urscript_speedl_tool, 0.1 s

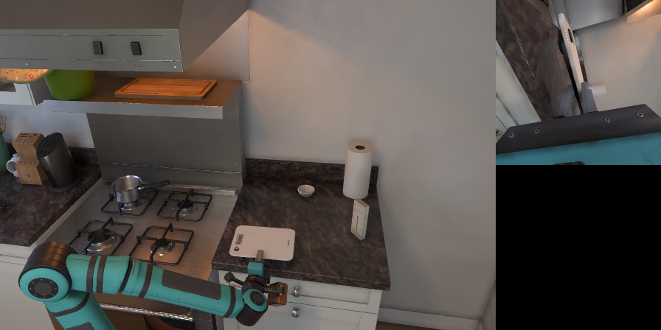R 9 921 1025, 16 2 99, 1 -100 2, 14. Camera 992, -2 48 88, 100 4 0

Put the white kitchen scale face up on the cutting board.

speedl(in_tool([0.000, 0.077, 0.000, 0.00, 0.00, 0.00]), a=5)
rq_move(255)
